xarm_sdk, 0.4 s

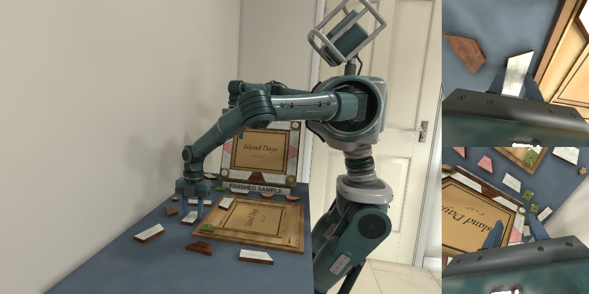R 457 -86 239, 0 0 -100, 73 68 0, 54. L 510 282 17, 0 0 -100, -100 1 0, 39. Base. Camera 179 1204 430, 25 -95 -18, -97 -26 4
right.set_servo_cartesian([456.9, -86.3, 239.0, -179.9, 0.1, 133.2])
right.set_gripper_position(414)
left.set_servo_cartesian([510.4, 281.5, 17.3, 179.9, -0.1, -90.5])
left.set_gripper_position(300)
base.move(0.0, 0.0, 0.0)

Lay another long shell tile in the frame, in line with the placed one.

right.set_servo_cartesian([457.1, -86.3, 238.9, -179.9, 0.1, 133.2])
left.set_servo_cartesian([505.4, 281.4, 49.3, 181.2, 0.1, -90.5])
left.set_gripper_position(229)
base.move(-0.1, 0.1, 0.0)
